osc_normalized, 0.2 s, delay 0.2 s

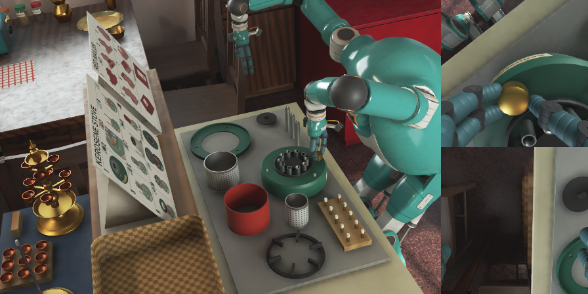R 418 -451 200, 0 0 -100, 0 100 0, 126, tips 0 -75 146, 12 74 147, -12 74 147. L 327 67 98, -1 0 -100, 64 77 -1, 24, tips 0 21 145, 12 -20 147, -12 -18 146. Base. Camera 892 1426 1245, -14 -79 -60, -96 26 -11

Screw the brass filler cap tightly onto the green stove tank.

[0.000, 0.000, 0.000, 0.000, 0.000, 0.000, -1.00, 0.000, 0.000, 0.000, 0.000, 0.000, 0.000, 0.000, 0.000, 0.000, -0.001, -0.010, 0.001, -0.006, 0.002, -0.663, 0.86, 0.000, 0.000, 0.000, 0.000, 0.000, 0.000, 0.000, 0.000, 0.000, 0.000, 0.000, 0.000]
